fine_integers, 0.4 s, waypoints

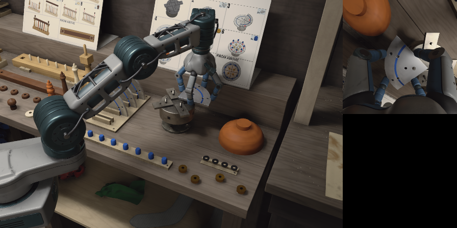R 679 204 124, -1 0 -100, -73 68 1, 95, tips 0 -56 157, 59 0 157, 0 58 157, -56 0 157. Base. Camera 306 -744 786, 22 77 -60, 96 -28 0
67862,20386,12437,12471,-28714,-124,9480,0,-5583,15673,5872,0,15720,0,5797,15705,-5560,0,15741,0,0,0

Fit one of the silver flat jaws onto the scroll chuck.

67798,20360,11592,12489,-28711,-132,8018,0,-3042,15171,1472,400,14420,100,1400,14403,-1560,400,14541,11,0,-4
